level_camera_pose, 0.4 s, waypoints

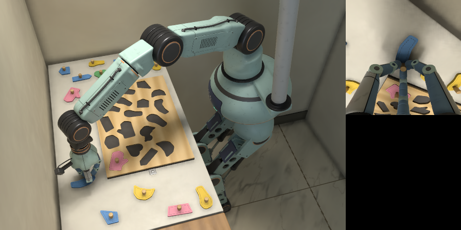R -279 1078 706, 1 100 0, -26 0 97, 10, tips 0 -14 147, 12 7 147, -11 6 147. Base. Camera 1103, 0 74 67, 100 0 0
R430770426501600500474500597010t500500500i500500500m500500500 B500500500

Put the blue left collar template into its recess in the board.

R430759431501600500460500592000t500511494i487492491m513493491
